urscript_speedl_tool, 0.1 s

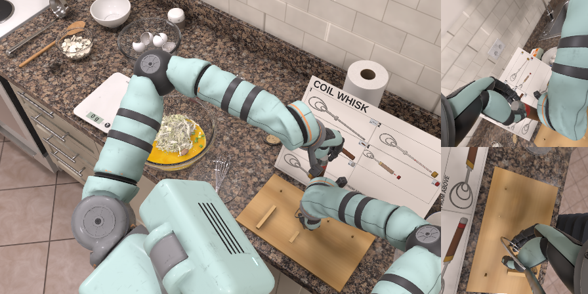R 192 1126 600, -23 64 73, 18 77 -62, 24, tips 15 25 104, 18 64 107, 5 59 108. L 204 864 580, -2 100 2, -85 -1 -53, 19, tips 13 -24 104, 18 -55 105, 3 -56 105. Base. Camera 1197, -2 81 58, 100 2 0

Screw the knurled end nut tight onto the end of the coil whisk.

speedl(in_tool([0.000, 0.000, 0.000, 0.00, 0.00, 0.00]), a=5) # right
rq_move(226) # right
set_thumb([0.000, 0.000, 0.000]) # right
set_index([0.000, 0.000, 0.000]) # right
set_middle([0.000, 0.000, 0.000]) # right
speedl(in_tool([0.000, -0.002, -0.009, 0.00, -0.01, 2.03]), a=5) # left
rq_move(243) # left
set_thumb([0.000, 0.000, 0.000]) # left
set_index([0.000, 0.000, 0.000]) # left
set_middle([0.000, 0.000, 0.000]) # left
set_base([0.000, 0.000, 0.00])
